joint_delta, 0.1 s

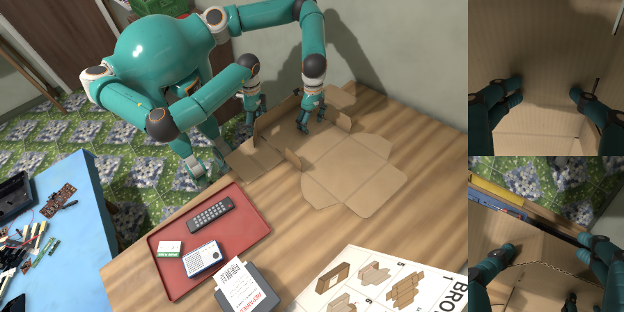R joints 114 16 -71 89 85 -94 -22, 401 136 882, 5 0 -100, -48 88 -3, 79, tips 0 -49 145, 12 48 147, -12 47 146. L joints 89 81 -67 105 -94 75 136, 528 300 841, 14 -3 -99, 2 100 -2, 60, tips 0 39 145, 12 -38 146, -12 -38 147. Torso joints 403. Base. Camera 883 -214 1523, -53 25 -81, 60 78 -16

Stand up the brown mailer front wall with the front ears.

R501499500498499500500499t500500500i500501500m500500500 L496497494503489500504499t500500501i500501501m500500500 B500500500
